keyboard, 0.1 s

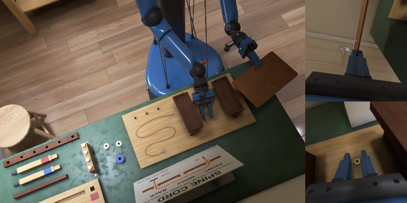R 118 1341 455, 19 59 -79, -97 0 -23, 26. L 353 1237 663, 42 0 -91, 0 100 0, 2. Base. Camera 1375, -10 92 37, 99 10 0

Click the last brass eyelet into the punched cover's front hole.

R> x26 L> x2
